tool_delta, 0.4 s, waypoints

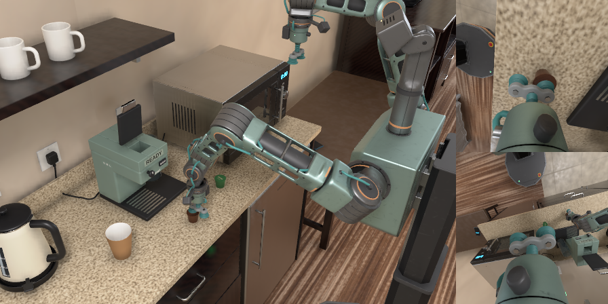R 209 520 1249, 0 100 0, -56 0 -83, 40. L -93 1029 1129, 1 100 0, -83 1 55, 40. Camera 1073, 0 57 82, 100 -1 0

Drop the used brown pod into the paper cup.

R501499500 L501500510499500500460
